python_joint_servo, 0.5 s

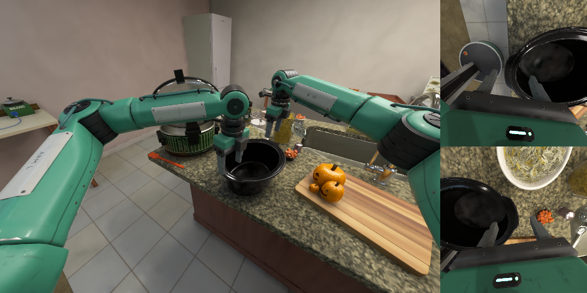R joints 105 15 -94 54 -78 97 -15, 750 -111 181, 0 1 -100, 82 -57 -1, 72. L joints 103 25 -85 104 104 -97 135, 518 48 167, 0 0 -100, 81 -58 0, 72. Torso joints 594. Base. Camera 145 16 490, 82 15 -56, 18 -98 0
right.servo_j([1.825, 0.257, -1.638, 0.946, -1.365, 1.700, -0.266])
right.gripper.move(0.072)
left.servo_j([1.805, 0.445, -1.487, 1.817, 1.819, -1.700, 2.347])
left.gripper.move(0.072)
torso.move(0.594)
base.move(0.000, 0.000, 0.000)

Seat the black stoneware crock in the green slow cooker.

right.servo_j([1.814, 0.265, -1.641, 0.963, -1.370, 1.687, -0.261])
left.servo_j([1.802, 0.446, -1.488, 1.821, 1.816, -1.697, 2.350])
